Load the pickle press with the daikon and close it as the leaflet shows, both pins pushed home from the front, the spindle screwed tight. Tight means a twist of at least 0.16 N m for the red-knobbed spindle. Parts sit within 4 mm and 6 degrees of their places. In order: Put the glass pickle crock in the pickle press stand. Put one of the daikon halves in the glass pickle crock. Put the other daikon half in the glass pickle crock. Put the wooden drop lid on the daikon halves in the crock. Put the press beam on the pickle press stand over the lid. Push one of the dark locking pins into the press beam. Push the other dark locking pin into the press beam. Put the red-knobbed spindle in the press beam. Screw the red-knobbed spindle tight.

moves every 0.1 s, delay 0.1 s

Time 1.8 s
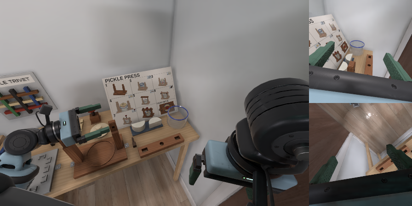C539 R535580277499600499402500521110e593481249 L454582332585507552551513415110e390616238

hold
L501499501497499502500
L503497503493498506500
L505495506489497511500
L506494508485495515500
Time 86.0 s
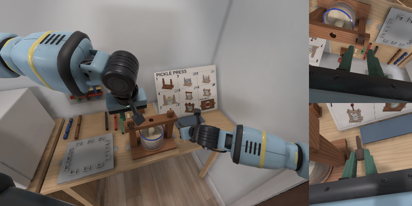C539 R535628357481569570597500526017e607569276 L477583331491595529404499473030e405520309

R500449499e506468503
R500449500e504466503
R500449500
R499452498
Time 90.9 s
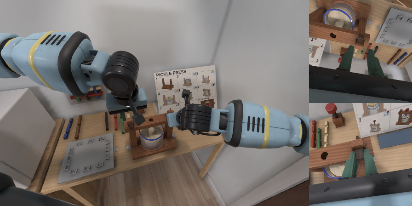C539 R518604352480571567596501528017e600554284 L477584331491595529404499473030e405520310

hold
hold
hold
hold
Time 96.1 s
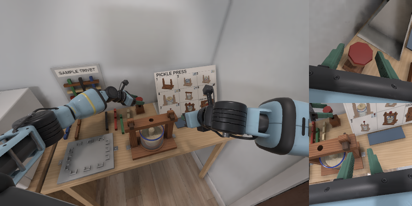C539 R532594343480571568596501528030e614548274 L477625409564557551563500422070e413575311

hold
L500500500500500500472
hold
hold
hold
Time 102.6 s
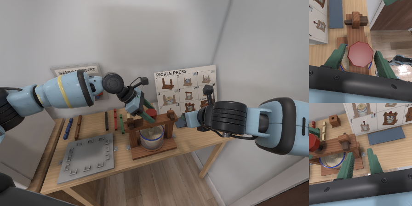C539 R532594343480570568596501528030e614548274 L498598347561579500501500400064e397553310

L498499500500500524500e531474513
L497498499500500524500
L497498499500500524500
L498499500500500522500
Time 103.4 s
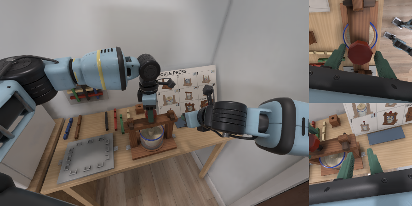C539 R532594343480571568596501528030e614548274 L496597347501600500501500400064e423537318

hold
hold
L500499501500500499496
L500499502500500499478
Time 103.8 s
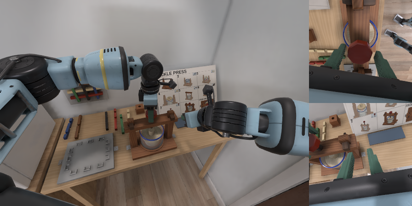C539 R532594343480570568596501528030e614548274 L496597347500600500501500400064e424537318

hold
hold
hold
L500500500500504500500
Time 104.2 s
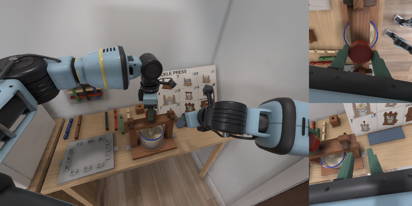C539 R532594343480570568596501528030e614548274 L496597348500600500501500400050e424537319

L500500500500523501490e501499500
L500501500500544501500
L500501500500553500500
L500501500500554500500e500502500
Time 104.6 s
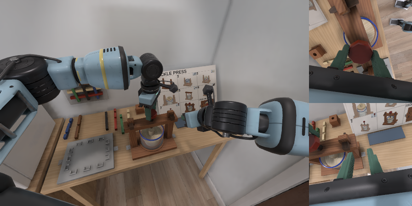C539 R532594343480570568596501528030e614548274 L496597348500600500457500410049e424537319

L500501500500555500500
L500501500500555500500
L500501500500555501500e501502501
L500501500500555501500
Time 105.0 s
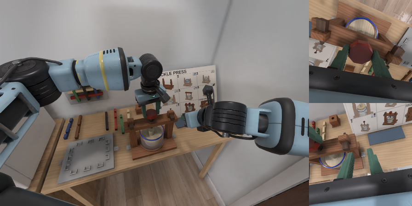C539 R532594343480570568596501528030e614548274 L496597348500600500404500471049e424539319

L500501500500554501500
L500501500500554501500e501501500
L500501500500555501500
L500501500500555501500
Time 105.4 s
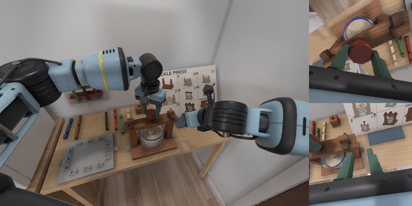C539 R532593343480570568596501528030e614548274 L496597347500600500414500551049e424539319

L500501500500554500500e500501500
L500501500500555500500
L500501500500555500500
L500501500500555500500e500502500
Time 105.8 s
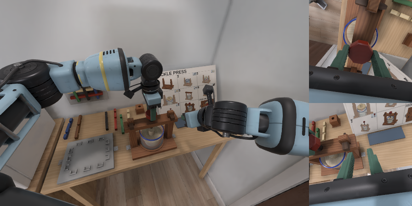C539 R532594343480570568596501528030e614548274 L496597348500600499491501600049e424541319

L500501500501555500500
L500501500501555500500
L500501500500555500500e500501500
L500501500500554500500
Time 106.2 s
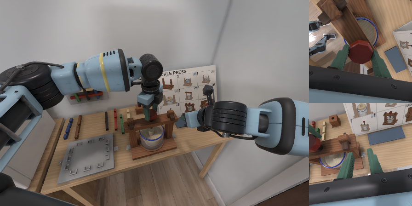C539 R532594343480570568596501528030e614548274 L496597348500600500560500580049e424542319

L500501500500555500500
L500501500500555500500e499501500
L500501500500555499500
L500501500500555499500
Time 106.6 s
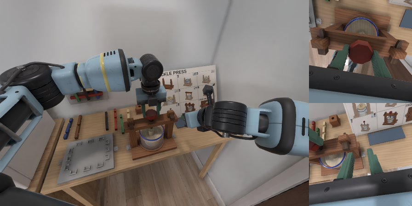C539 R532594343480571568596501528030e614548274 L496597348499600499600501509049e425542319

L500501500500554499500e499501500
L500501500500550499511
L500501500500532499500
hold
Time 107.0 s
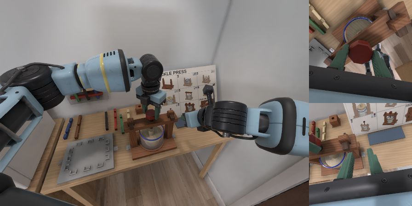C539 R532593343480570568596501528030e614548274 L496597347499600500578500438058e424543319

hold
L500500500500500500500
hold
hold
L500500500500478500500
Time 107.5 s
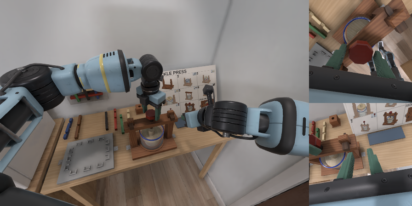C539 R532593343480570568596501528030e614548274 L496597347500600500576500435060e424543319

L500500500500455500500e500497500
L500500500500448500500
L500500500500448500500
L500500500500447500500e500498500
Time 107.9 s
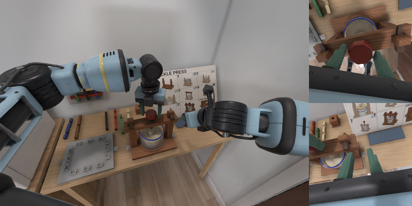C539 R532593343480570568596501528030e614548274 L496597347500600500600500492060e424542319

L500500500500448500500
L500500500500448500500
L500500500500448500500e501497500
L500500501500448500500
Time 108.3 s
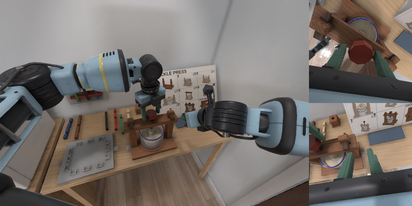C539 R532593343480570568596501528030e614548274 L496598347500600500575500566060e424542319

L500500500500448500500
L500501500500447500500e500498500
L500499500500447500500
L500499500500448500500
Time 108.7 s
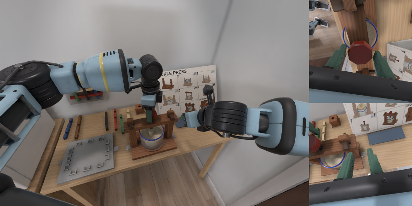C539 R532593343480571568596501528030e614548274 L496597348500600500505500600060e424541319

L500500500500448500500e499498499
L500501500500448500500
L500500500500447500500
L500501500499447500500e500497500
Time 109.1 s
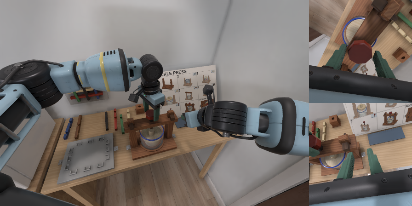C539 R532594343480570568596501528030e614548274 L496598348500600500425499566060e424541319

L500500500500448499500
L500499500500448500500
L500499500500448500500e500497499
L500500500500448500500
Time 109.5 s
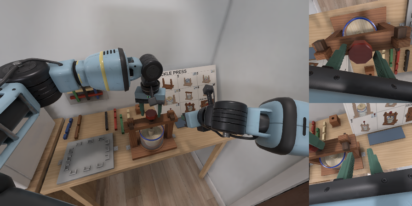C539 R532593343480570568596501528030e614548274 L496597348500600500400500502060e424540319

L500500500500448500500
L500501499500448500500e500497500
L500500500500448500500
L500500500500447499500
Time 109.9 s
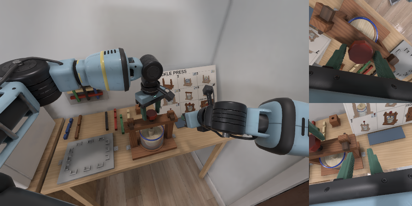C539 R532594343480571568596501528030e614548274 L496598348499600500436499423060e424538319

L500500500500451499500e500496500
L500500500500470500500
hold
L500500500500499500500
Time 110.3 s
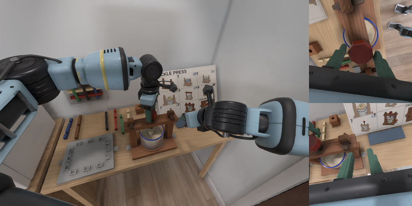C539 R532594343480570568596501528030e614548274 L496598347500600500478500403060e424537319

L500500500500500500482
hold
hold
hold
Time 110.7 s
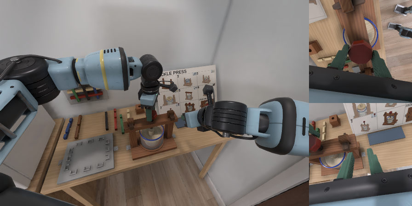C539 R532593343480570568596501528030e614548274 L496598347500600500478500402050e424537319

L500500500500504500500
L500500500500523500500
L500500500500544500490
L500500500500553500500e500502500
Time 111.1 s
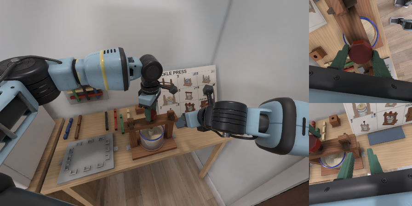C539 R532593343480570568596501528030e614548274 L496598347500600500455500411050e424538319

L500500500500554500500
L500500500500555500500
L500500500500555500500e500502500
L500500500500554500500
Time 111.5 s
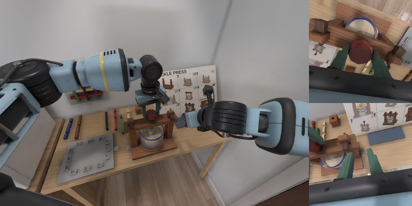C539 R532594343480571568596501528030e614548274 L496598348500600500404500473050e424540319

L500500500500554500500
L500501500500555500500e499500500
L500500500500555500500
L500500500500555500500
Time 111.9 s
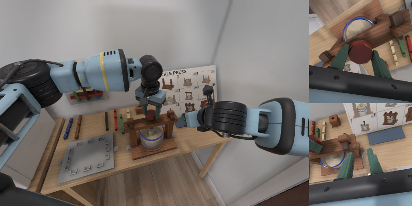C539 R532594343480571568596501528030e614548274 L496598348500600500415500553050e424540319

L500500500500555500500
L500500500501555500500e500501500
L500500500501555500500
L500500500500554500500
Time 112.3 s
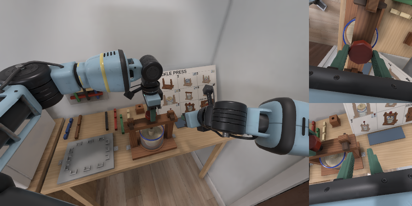C539 R532594343480570568596501528030e614548274 L496598348500600500483500599050e424541319

L500501500500555500500e500500500
L500500500500555500500
L500500500500555500500
L500501500500554500500e500501500
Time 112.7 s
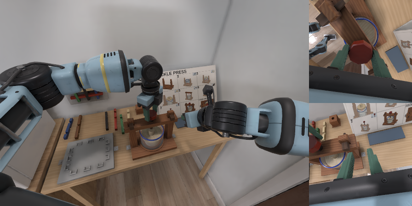C539 R532594343480570568596501528030e614548274 L496598348500600499562501579050e424542319

L500501501501554500500
L500501501501555500500
L500501500500555500500e499501500
L500501500500555500500
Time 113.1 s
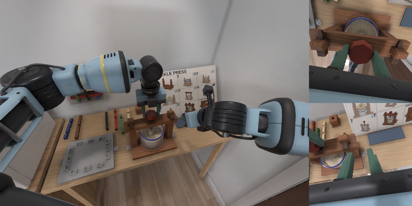C539 R532594343480570568596501528030e614548274 L496599348500600500600500507050e424543319

L500501500500555500500
L500501500500555500500e499501500
L500501500500551500510
L500501500500532500500
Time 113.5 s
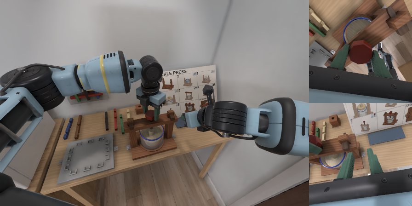C539 R532594343480571568596501528030e614548274 L496598347500600500573500431050e424543319

hold
hold
hold
hold
L500499500500477500500
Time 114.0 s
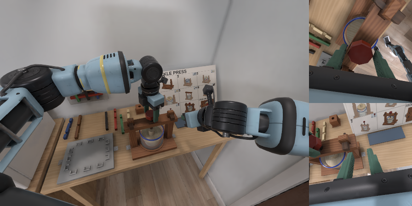C539 R532593343480570568596501528030e614548274 L496599347500600500559500419060e424544319

L500499500500454500500e500497500
L500500500500446500500
L501500501500445500500
L500500501500445500500e499498499
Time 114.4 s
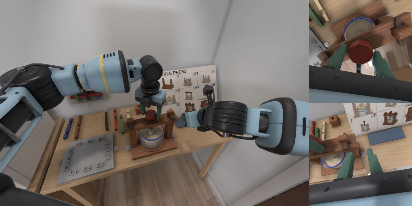C539 R532593343480570568596501528030e614548274 L496598347500600500596500472060e424543319

L500500500500446500500
L500500500500445500500
L500502499500445500500e500498500
L500500500500446500500
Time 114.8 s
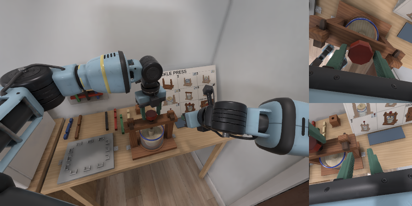C539 R532594343480571568596501528030e614548274 L496599348500600500585500552060e424543319

L500499500500446500500
L500500500500446500500e500498500
L500500500500445500500
L500499500500445500500
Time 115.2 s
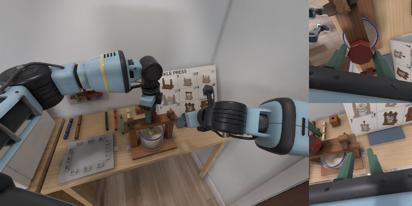C539 R532594343480571568596501528030e614548274 L496599348500600500519500598060e424542319

L500500500500445500500e500497500
L500500500500445500500
L500500500500446500500
L500500500500446500500e500497499
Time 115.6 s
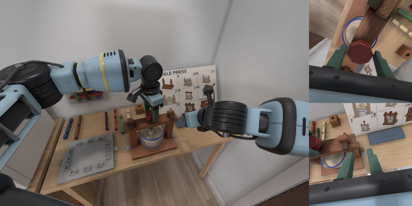C539 R532593343480571568596501528030e614548274 L496598347500600500440500580060e424541319

L500500500500445500500
L500500500500445499500
L500502500500446499500e499498500
L500500500500445500500
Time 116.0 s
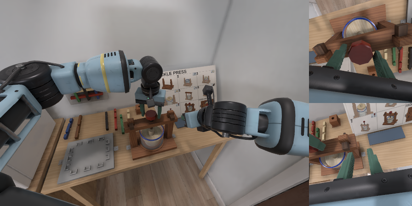C539 R532594344480571568596501528030e614548274 L496599348500600500400500509060e424541319

L500499500500446500500
L500499500500445500500e500497500
L500500500500449500500
L500500500500469500500
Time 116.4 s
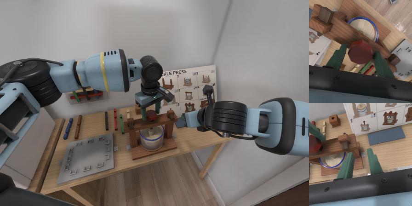C539 R532594343480571568596501528030e614548274 L496598348500600500426500432060e424539319

hold
hold
L500500500500500500482
hold
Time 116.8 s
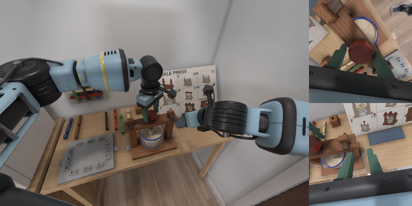C539 R532593343480570568596501528030e614548274 L496598348500600500440500420060e424539319

hold
hold
L500500500500504500500
L500500500500523500500
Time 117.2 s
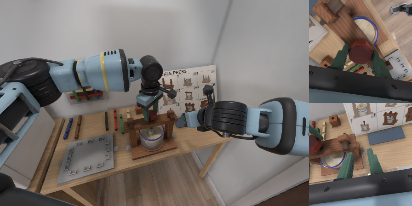C539 R532593343480570568596501528030e614548274 L496598348499600500438500422050e424539319

L500500500500544500500e500500500
L500500500500553500500
L500500500500554500500
L500500500500554500500e500501500
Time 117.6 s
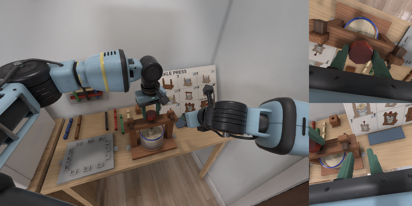C539 R532593343480570568596501528030e614548274 L496599347500600500404500474050e424540319

L500500500500555500500
L500501500500555500500
L500501500500555500500e500501500
L500501500500555500500
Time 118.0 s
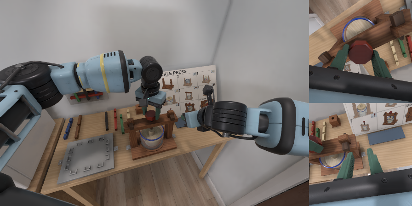C539 R532594343480570568596501528030e614548274 L496599348500600500416500554050e424541319

L500501500500555501500
L500501500500555501500
L500501500500555500500e500500500
L500501500500554500500
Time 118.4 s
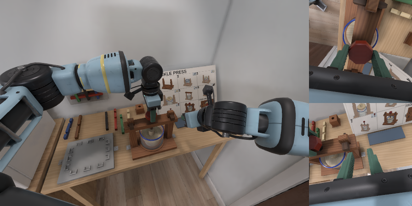C539 R532594343480570568596501528030e614548274 L496599348500600500484500599050e424542319

L500501500500554500500
L500501501500555500500e500501500
L500501501500555500500
L500501500500555500500
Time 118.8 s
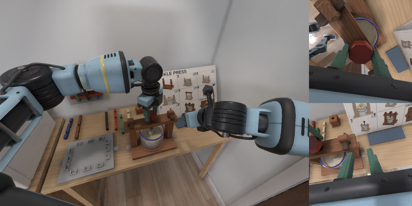C539 R532594343480570568596501528030e614548274 L496599348500600500562500578050e424543319

L500501500500555500500e499500500
L500501500500554500500
L500501500500554500500
L500501500500555500500e499501500
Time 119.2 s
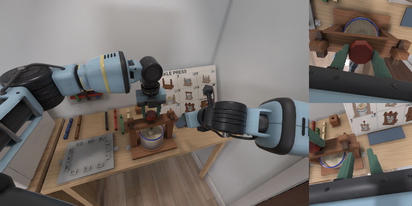C539 R532594343480571568596501528030e614548274 L496599348500600500600500507050e424543319

L500501500500555500500
L500501500500554500500
L500501500500551500510e500500500
L500501500500532500500
